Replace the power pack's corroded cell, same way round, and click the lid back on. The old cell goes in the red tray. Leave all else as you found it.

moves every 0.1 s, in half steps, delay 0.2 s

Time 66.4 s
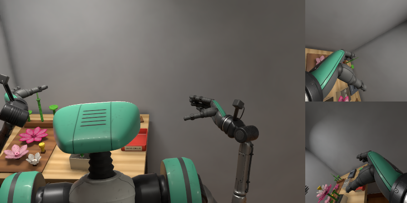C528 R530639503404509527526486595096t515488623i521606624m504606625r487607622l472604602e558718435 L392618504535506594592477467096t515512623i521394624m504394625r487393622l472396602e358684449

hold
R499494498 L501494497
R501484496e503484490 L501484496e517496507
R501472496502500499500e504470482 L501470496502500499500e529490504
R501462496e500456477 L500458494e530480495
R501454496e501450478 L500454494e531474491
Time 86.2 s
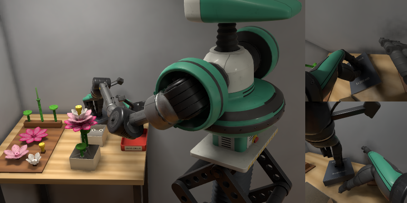C528 R453688578433571520499472596096t535481620i527643597m504647608r483642601l462623585e570665556 L431688582500600501565500424009t515468625i524444626m506443625r490458556l478458551e475641483

L501500502500482500500
L500504500500490500500
L502508499
L502508499
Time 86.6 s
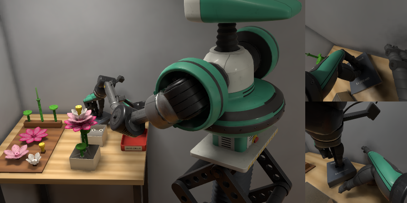C528 R453688578433571520499472596096t535481620i527643597m504647608r483642601l462623585e570665556 L431689582500600501578500437009t515468625i524444626m506443625r490458556l478458551e476640485

hold
hold
R480510497500506500500
R461520491500508500500 Lt504475491i498513494m499510495r500499500l500500501
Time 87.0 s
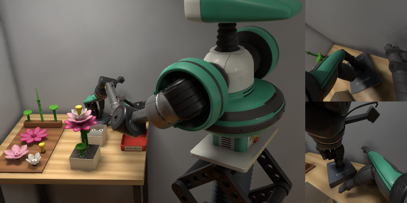C528 R453688578433571520499472596096t535481620i527643597m504647608r483642601l462623585e570665556 L431690582500600501578500437009t515468625i524444626m506443625r490458556l478458551e477640485

R453524487500508500500 Lt505467486i496518492m499514493
R454526491500506500500 Lt505466485
R463524496 Ll501500500
R472522499 Li499518492m498514493
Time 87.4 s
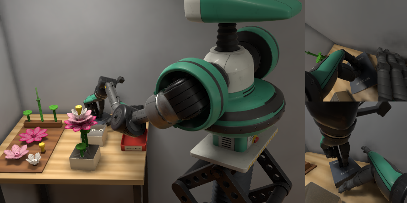C528 R445693576434571524504472596096t535481620i527643597m504647608r483642601l462623585e559663551 L431690582500600501578500437008t515467625i522445626m507444625r490457556l478458551e477640485

R478518499
R483512500
R492506501
hold
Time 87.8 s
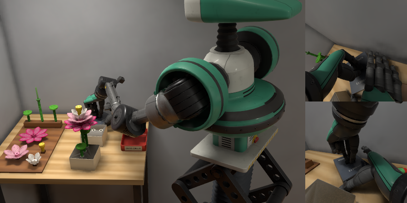C528 R439697576434571524505472596096t535481620i527643597m504647608r483642601l462623585e553661549 L431690582500600500578500437008t515467625i524445626m506444625r490457556l478458551e477640485

hold
Rt498501500
R500500500t500501500
Rt503500499
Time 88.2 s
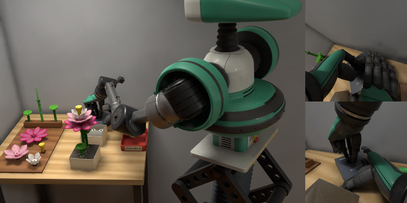C528 R438698576434571524505472596096t536481619i527643597m504647608r483642601l462623585e553661549 L431690582500600500578500437008t515467625i524445626m506444625r490457556l478458551e477640485

Rt503500500m500488509r501490509
Rt504500500r502489510
Rt506500499m499488509r502489509
Rt504510502m499487507r501488508
Rt496513504m499487507r500487508
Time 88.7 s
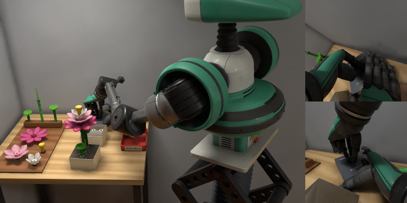C528 R438698576434571524504472596096t539481619i527643597m504636616r485633609l462623585e553661549 L431690582500600500578500437008t515467625i524445626m506444625r490457556l478458551e477640485

Rt488508504m500486506r500487507
Rt487504503m500486505r500487506
Rt495503502m501486505r501487505
Rm501486505r501486505
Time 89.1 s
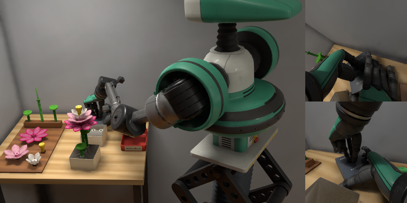C528 R438698575434571524504472596096t535485620i527643597m503624623r485618619l462623585e553661549 L431690582500600501578500437008t515467625i524445626m506444625r490457556l478458551e477640485

Rt498505502m502486504r501486504
Rt498505502m502486504r501486503
Rt498505502m503486504r501486503
R499502496497500499500m503486504r502486502
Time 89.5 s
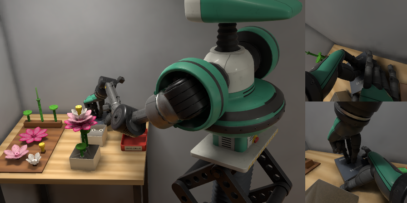C528 R438697576434571524505472596096t534483620i527643597m503619625r486605623l462623585e553661549 L431690582500600500578500437008t515467625i524445626m506444625r490457556l478458551e477640485

hold
hold
L500496500
L500490500
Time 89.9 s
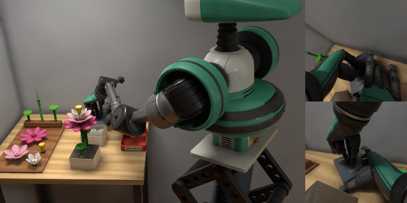C528 R439697577435572525506472596096t534482619i527643597m504617626r486601624l462623585e553661549 L431690582500600500578500437008t515467625i524445626m506444625r490457556l478458551e477640485

L501484502
L501478502
L503480501
R497502497 L500484500
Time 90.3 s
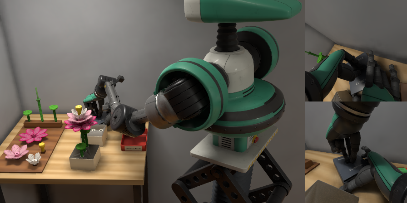C528 R438697576435572525506472596096t534481619i527643597m505614627r486599624l462623585e553661548 L431688582500600500578500437008t515467625i524445626m505444625r490457556l478458551e476640485

L498490501
hold
hold
Rt504494497m500509497r500505500
